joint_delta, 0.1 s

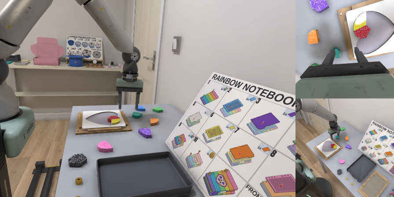R joints 89 30 6 110 -5 41 -71, 94 -481 63, 0 0 -100, 14 99 0, 63. Torso joints 472. Base. Camera -684 -317 349, 91 -29 -29, -28 -96 8

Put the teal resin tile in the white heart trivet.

R542520562474448514337500 B500500500
